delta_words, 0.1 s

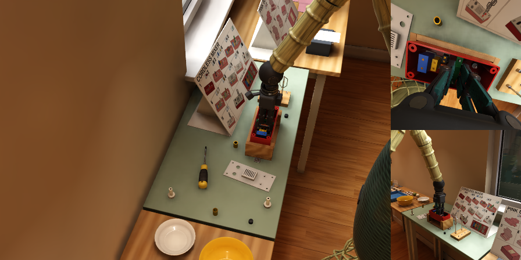R 226 1283 1214, 0 100 1, 30 -1 95, 16. Base. Camera 1393, -3 74 67, 100 4 0

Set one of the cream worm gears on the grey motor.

R up 7 near 1 open 11 B500500500
